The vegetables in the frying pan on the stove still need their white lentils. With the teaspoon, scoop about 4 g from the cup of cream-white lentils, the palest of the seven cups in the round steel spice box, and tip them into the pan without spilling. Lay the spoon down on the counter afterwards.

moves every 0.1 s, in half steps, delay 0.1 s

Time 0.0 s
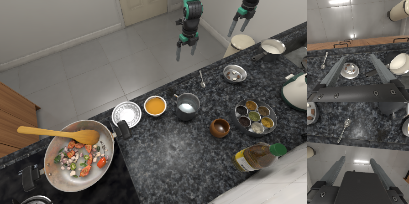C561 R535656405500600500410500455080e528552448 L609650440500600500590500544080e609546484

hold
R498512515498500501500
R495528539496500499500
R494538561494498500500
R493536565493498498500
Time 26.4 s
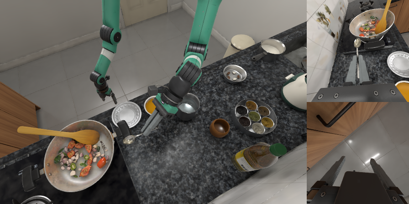C561 R414727379498600497404499529080e440625418 L481633291441564451453522585005e539620375

L380494466498528499500
L405496473497522501500
L429496479499516502500
L453498486499510502500
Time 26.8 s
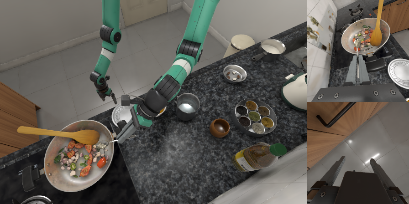C561 R413727378498600497404499529080e440625418 L461632285434564461467523592005e529609363

L471498491500506500500
L485500494
hold
hold
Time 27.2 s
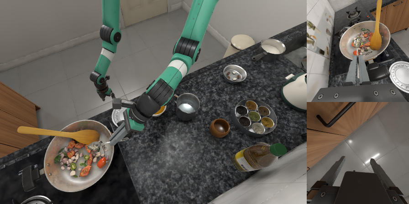C561 R414727379498600497404499529080e440625418 L456632284432564463471523593005e525604360

hold
hold
L482498504518484510500
L462498507535466519500
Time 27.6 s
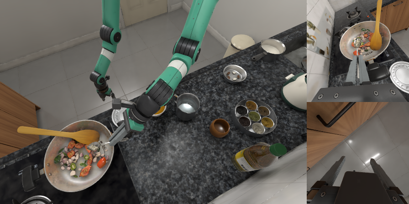C561 R414727379498600497404499529080e440625418 L456632284432564463470522593005e525604359

L446498516558446532500
L442502523572432540500
L443508528584420546500
L442518530591414550500
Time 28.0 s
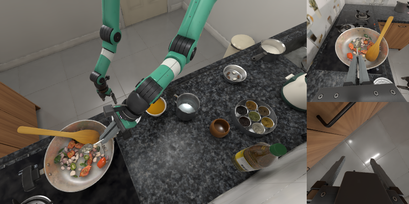C561 R414727379498600497404499529080e440625418 L447632287432564463441483579005e521602360

L447526526595412552500
L453530520595412552500
L462522511593414551500
L466510504588418548500
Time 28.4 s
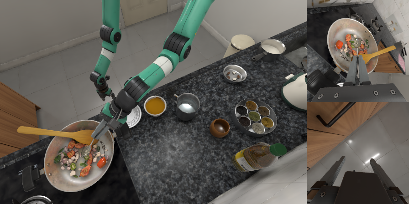C561 R414727379498600497404499529080e440625418 L438637291432564463428433517005e516601362

L472494496579424544500
L477484492570434539500
L484480491554450530500
L491484491539464521500
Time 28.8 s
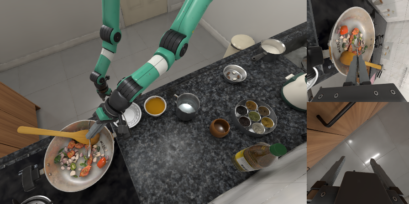C561 R413727379498600497404499529080e440625418 L433636290432563463454424455005e513597361

hold
L499496497509492505500
hold
hold
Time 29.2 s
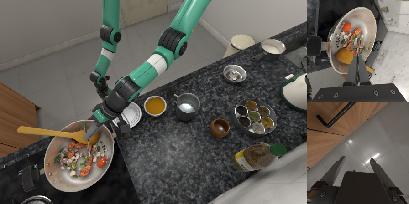C561 R414727379498600497404499529080e440625418 L432634289432563463465428441005e512595360

L500500500
L502498501498502499500
L517482507486514492500
L538466514470526484500
L572462524454538472500
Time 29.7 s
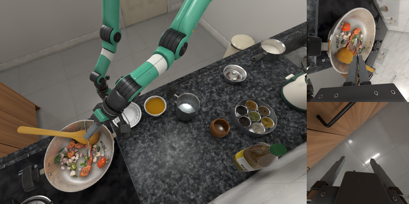C561 R413727379498600497404499529080e440625418 L434632290432563463461426445005e512596360

L600472530446544466500
L632488534442542461500
L654502535443536459500
L670516535446530457500
